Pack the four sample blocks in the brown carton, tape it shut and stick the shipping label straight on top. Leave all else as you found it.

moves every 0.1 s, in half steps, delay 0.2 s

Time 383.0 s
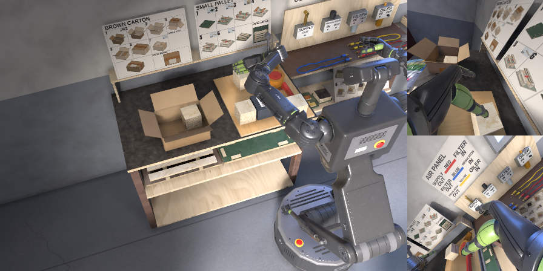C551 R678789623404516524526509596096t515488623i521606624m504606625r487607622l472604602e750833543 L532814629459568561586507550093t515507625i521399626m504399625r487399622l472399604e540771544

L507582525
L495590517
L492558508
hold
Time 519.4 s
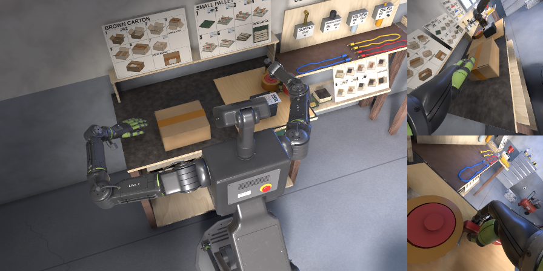C551 R594859624500600501590500544022t514521625i521555626m504562625r487558622l473559609e588790540 L394829514516597516432523430029t556396574i527357597m504347602r482355597l460376585e389792421

Rt507548477i498476487r501492497l501496499
R501498498500502500500t505546477i497472485m501490496
hold
Rt503542482i498474487m501491497
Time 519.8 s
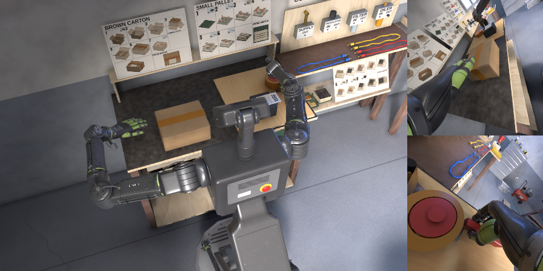C551 R594859623500600500595500532016t516527625i521557626m504558624r487558622l473558609e583791541 L394829514516597516432523430029t556396574i527357597m504347602r482355597l460376585e389792421

Rt500521494i498488495m500496498r501497499l500499500
R503496497t499500500i500501500m499501500r500501500l500501500
R504484495t500498500i500503500m499503500r500503500l500503500
R504466491t500496499i500504500m500505500r500505500l500504500
R507446483t500491499i500517499m500514500r500510500l498516500
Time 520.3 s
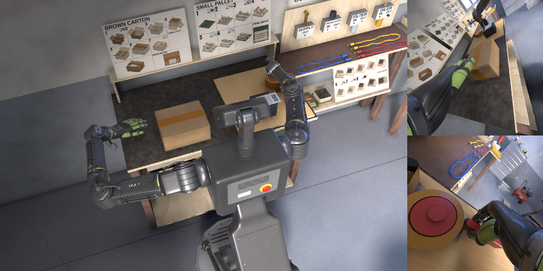C551 R594859623500600500595500532018t517525625i521558626m504558624r487557622l473557609e583791541 L394829514516597516432523430029t556396574i527357597m504347602r482355597l460376585e389792421

R512430472t499483499i500523499m500517501r500523500l499524500
R515420459t499488500i500519499m500518501l500520500
R518414447t499495500l501511500
R521410441l501505500
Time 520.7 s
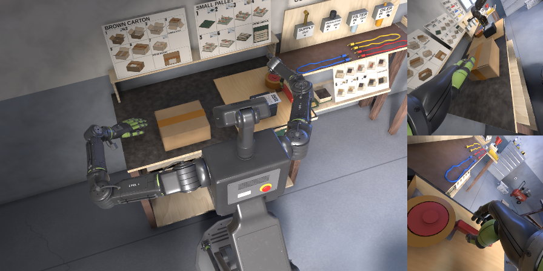C551 R595851621501600501595499532035t516518624i521569626m504568624r487566622l472568610e594784539 L394829514516597516432523430029t556396574i527357597m504347602r482355597l460376585e389792421

R520408443m500502500
R515434459
R506472481
hold
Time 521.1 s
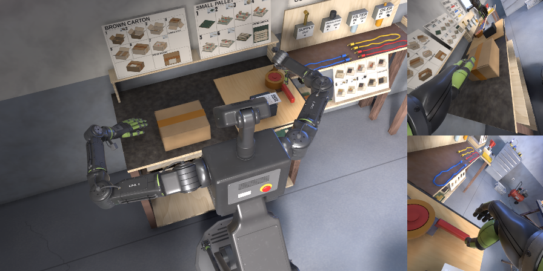C551 R599830608500600501595499532058t515510624i521583625m504582625r487583622l473586610e611773532 L395829514516597516432523430029t556396574i527357597m504347602r482355597l460376585e389792421

hold
R520480469
R540462437
R550454423
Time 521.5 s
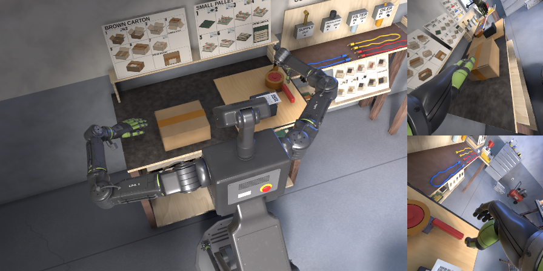C551 R599827606500600500595500532058t515510624i521583625m504583625r487583622l473586610e613772531 L395829514516597516432523430029t556396574i527357597m504347602r482355597l460376585e389792421

R548456423
R547458425
R545458426
R545456426
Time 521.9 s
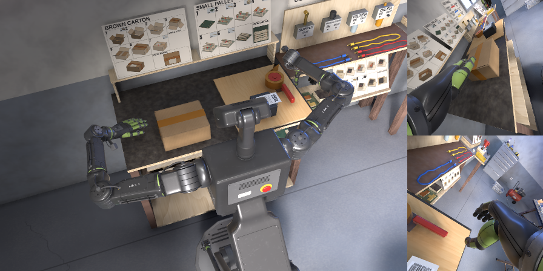C551 R608818592500600501595500531058t515510624i521583625m504583625r487583622l473586610e627771519 L395829514516597516432523430029t556396574i527357597m504347602r482355597l460376585e389792421

R543458429
R528474455
hold
R501498498
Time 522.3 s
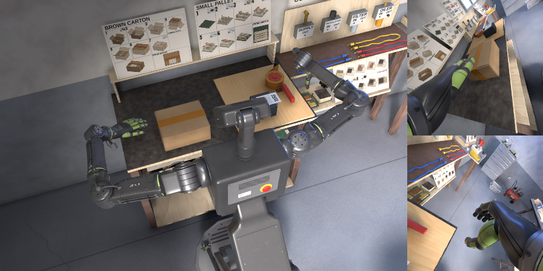C551 R617809576500600501595500532058t515510624i521583625m504583625r487583622l473586610e638772506 L395829514516597516432523430029t556396574i527357597m504347602r482355597l460376585e389792421

hold
hold
Rt500498501i500503501m500495499
Rt500491501i498511501m500482490r501485495l501492500
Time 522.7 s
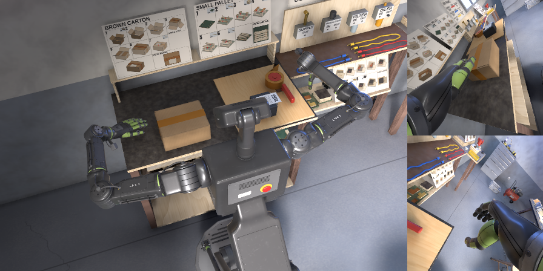C551 R618808574500600500595500531058t515510624i521583625m504583625r487583622l473586610e639773505 L395829514516597516432523430029t556396574i527357597m504347602r482355597l460376585e389792421

Rt500484500i496517500m501464469r502465479l504469493
Rt500482498i495517497m502468460r502462459l506454472
Rt500487498m502483464r502475456l505466454
Rm501496480r501492472l501486462
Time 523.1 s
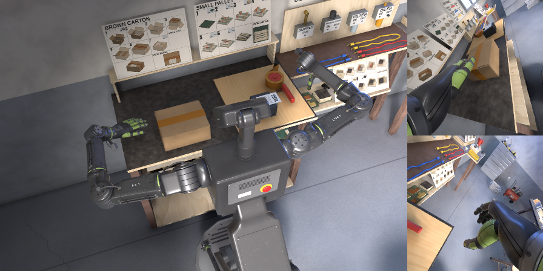C551 R619808574500600500595500531062t515501625i519595626m505560612r488564614l475572609e639773505 L395829514516597516432523430029t556396574i527357597m504347602r482355597l460376585e389792421

Rl500501480
Rm500500497l500502495
Rr500500498l500501497
R498500499r500500498
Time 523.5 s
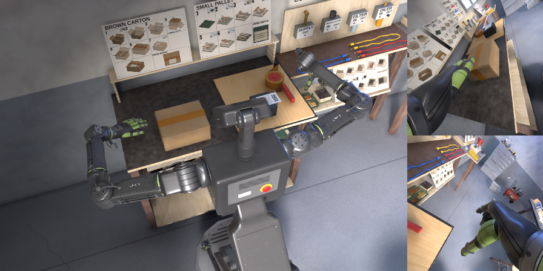C551 R619808574500600500595500531069t515488623i516601625m506543576r490540571l478538563e639773505 L395829514516597516432523430029t556396574i527357597m504347602r482355597l460376585e389792421

R496502500501500503500r500500498
R490504502502500505500r500500498
R485504504505502509500r500500498
R478506506506504511500l501500500
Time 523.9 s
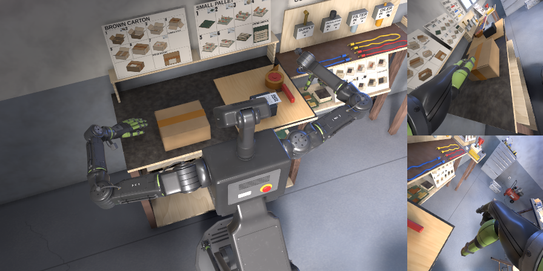C551 R618809575499600501595501531069t515488623i516601625m506543574r490540568l478539560e639773505 L395829514516597516432523430029t556396574i527357597m504347602r482355597l460376585e389792421

R472510505504504515500r500501499
R465514507506506518500
R460514507508508523500e497512507
R454516506507508525500e498514506
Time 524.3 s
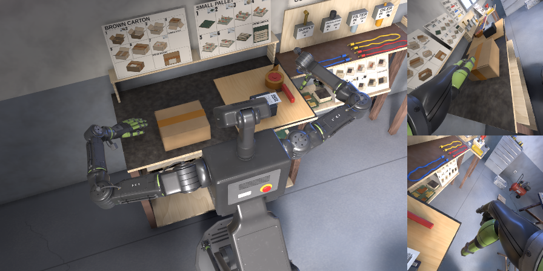C551 R613811576491600504595507530069t515488623i516601625m506543574r490540567l479539560e638773506 L395829514516597516432523430029t556396574i527357597m504347602r482355597l460376585e389792421

R449518507505510528500e496516509
R443516506506512533500e493514512
R438518504505516535500e497514507
R434518502503518538500e496516509
